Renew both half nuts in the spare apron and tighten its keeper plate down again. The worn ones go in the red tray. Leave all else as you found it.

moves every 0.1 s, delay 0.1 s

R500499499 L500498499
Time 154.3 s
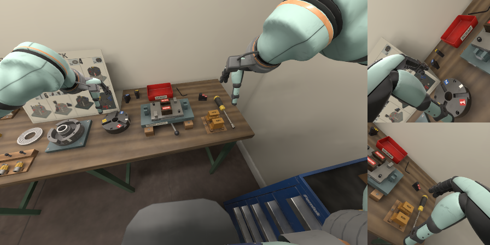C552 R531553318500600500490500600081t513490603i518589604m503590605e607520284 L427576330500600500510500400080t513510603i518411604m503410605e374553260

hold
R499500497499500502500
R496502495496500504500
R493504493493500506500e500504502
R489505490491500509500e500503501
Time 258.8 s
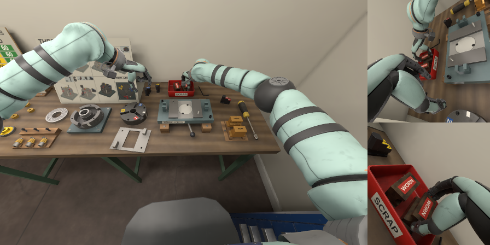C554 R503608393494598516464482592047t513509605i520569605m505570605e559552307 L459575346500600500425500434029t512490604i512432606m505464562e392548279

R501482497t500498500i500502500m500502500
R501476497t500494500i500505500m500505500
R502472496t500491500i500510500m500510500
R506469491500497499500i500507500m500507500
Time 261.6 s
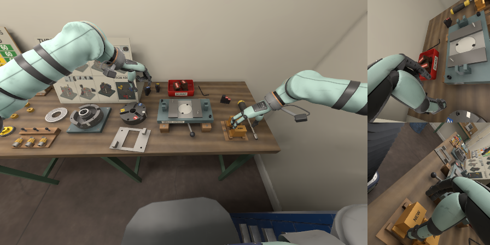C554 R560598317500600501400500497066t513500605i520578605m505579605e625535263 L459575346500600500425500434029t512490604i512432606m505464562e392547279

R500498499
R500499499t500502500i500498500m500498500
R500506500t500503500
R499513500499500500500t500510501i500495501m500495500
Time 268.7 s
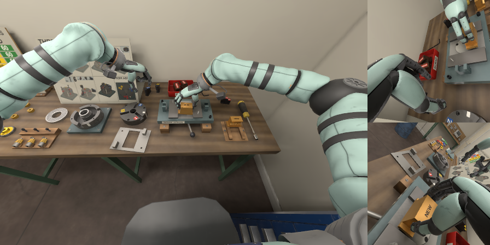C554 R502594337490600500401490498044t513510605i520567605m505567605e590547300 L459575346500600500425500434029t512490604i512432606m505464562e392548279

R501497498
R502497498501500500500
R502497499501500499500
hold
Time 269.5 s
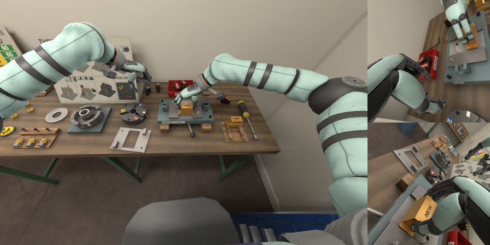C554 R502595337495600501400495498044t513510605i520567605m505567605e589546300 L459575346500600500425500434029t512490604i512432606m505464562e392548279

R499500498501500496500
R499500499500500497500
R499500499
hold
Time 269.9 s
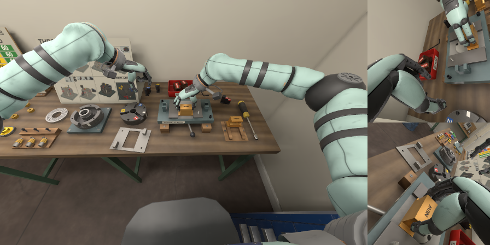C554 R502596337501600501400501497044t513510605i520567605m505567605e587545302 L459575346500600500425500434029t512490604i512432606m505464562e392548279

R500499498
hold
hold
R500497499
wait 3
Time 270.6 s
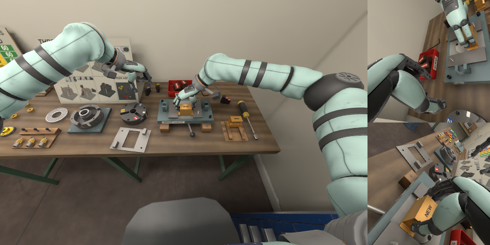C554 R502596338501600501400501497044t513510605i520567605m505567605e586545302 L459575346500600500425500434029t512490604i512432606m505464562e392548279

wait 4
R500499498500499500500t501516498i499492500m500492499
R500500498500498500500t500505500i500498500m500498500
R500499498500499500500t500499500i500501500m500501500
R500498498500501500500t500499500i500501500m500501500
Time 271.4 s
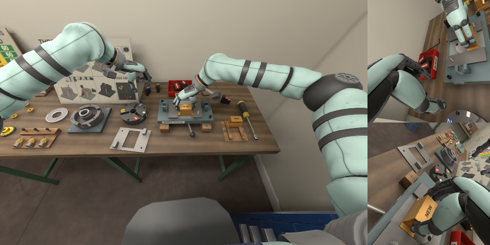C554 R501596338501600501400501496046t512508605i520567605m505567605e586546302 L459575346500600500425500434029t512490604i512432606m505464562e392548279

R500491499t500499500i500502500m500502500
R500483499t501498500i500503500m500502500
R501477499t501495500i500506500m500506500
R504475498t501493500i500508500m500508500
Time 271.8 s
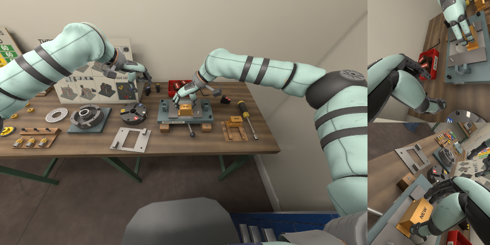C554 R501592337501600501400501497051t512506605i520570605m505569605e586544302 L459575346500600500425500434029t512490604i512432606m505464562e392548279

R518478497t500495500
R534484496i500504500
R546492495
R552498495
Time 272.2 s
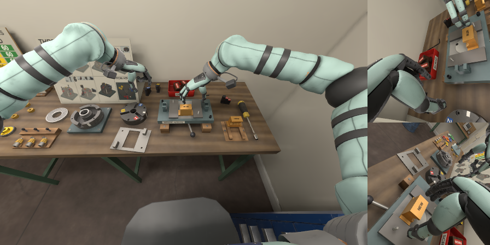C554 R512584337501600501400501497064t513501605i520577605m505577605e593539298 L459575346500600500425500434029t512490604i512432606m505464562e392548279

R553499495499500500500e533499476
R553499494e530496475
R553500494499500500500t500501500e528496473
R553500494
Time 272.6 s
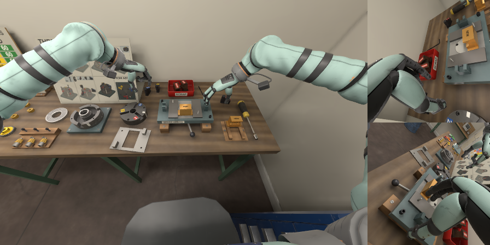C554 R535584334500600501400500497064t513500605i520577605m505577605e608538287 L459575346500600500425500434029t512490604i512432606m505464562e392548279

R552502494499500500500
R549508495
R533521497
R516531497
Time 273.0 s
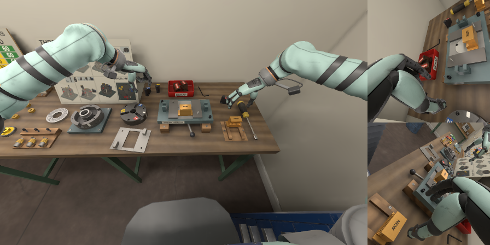C554 R557587333499600500400499497063t513501605i520577605m505577605e618538276 L459576346500600500425500434029t512490604i512432606m505464562e392548280

R506528498
R501519499
R499509499
hold
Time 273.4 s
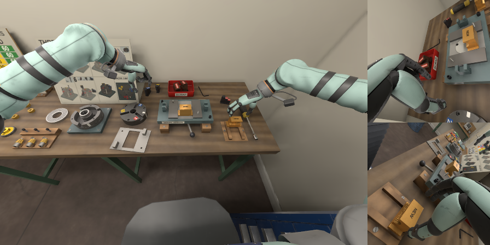C554 R560599332500600500400500497063t513501605i520577605m505577605e619542274 L459576346500600500425500434029t512490604i512432606m505464562e392548280

hold
hold
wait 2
R499498499
R498498499
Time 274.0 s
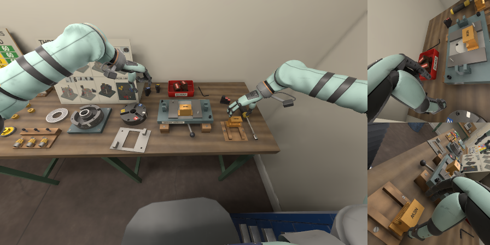C554 R559599333500600500400500497063t513501605i520577605m505577605e619543274 L459576346500600500425500434029t512490604i512432606m505464562e392548280

hold
hold
hold
R500506499t500502500i500499500m500499500
R500513499t500507500i500497500m500496500
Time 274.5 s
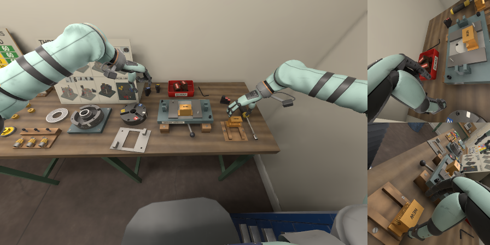C554 R559599333500600500400500497063t513501605i520577605m505577605e619543275 L459576346500600500425500434029t512490604i512432606m505464562e392548280

R500515499500501500500t500502500i500499500m500499500
R500515499t500499500m500501500
R500512499i500501500e498504503
R500507499
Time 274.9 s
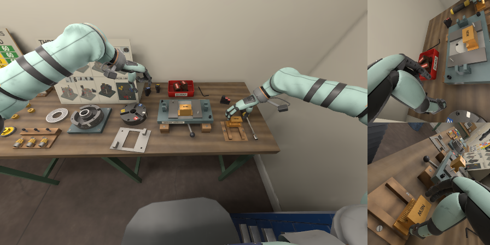C554 R559606333500600499400500498059t513504605i520576605m505575605e619546275 L459576346500600500425500434029t512490604i512432606m505464562e392548280

R499502499
R499500499
hold
hold
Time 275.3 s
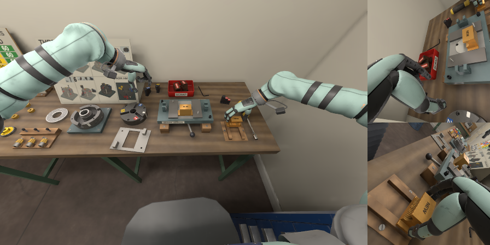C554 R559608333500600500400500498061t513502605i520576605m505577605e619546276 L459575346500600500425500434029t512490604i512432606m505464562e392548280

Rt500502500i500498500m500497500
Rt500504500i500496500m500495500
Ri500496500
Rt500504500i500495500m500495500
Rt500504500i500496500m500495500
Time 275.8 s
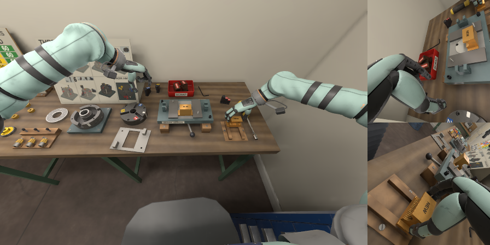C554 R559608333500600500400500498054t513506605i520573605m505572605e619546276 L459576346500600500425500434029t512490604i512432606m505464562e392548280

Rt500504500i500495500m500495500
Rt500504500i500495500m500495500
Rt500504500i500499500m501500500
Rt500504500i500498500m500498500
Rt501513499i499495500m500494499
Rt501521497i499490499m500489498
Rt501522496i499489498m500489497
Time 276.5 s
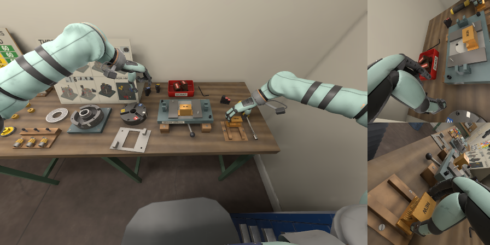C554 R559608333500600500400500498046t513510605i520568606m505569606e619546276 L459576346500600500425500434029t512490604i512432606m505464562e392548280

R500498499t501522496i499488498m500487497
R500494499i499488498
R500489499
R499485499
R499481498
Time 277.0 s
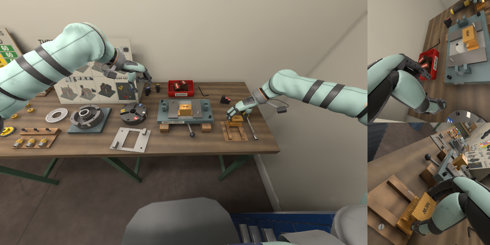C554 R559606333500600499400500498045t513510605i520568605m505568605e619545275 L459576346500600500425500434029t512490604i512432606m505464562e392548279

R499471498
R498462499
R492456501
R484455503
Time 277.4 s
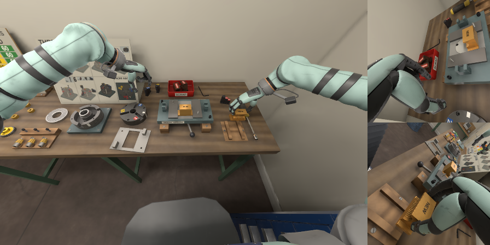C554 R559593333500600500400500498045t513510605i520567605m506568605e619541274 L459575346500600500425500434029t512490604i512432606m505464562e391548279

R470468508
R457483513e476499530
R451492515e471502533
R450495516e468504532
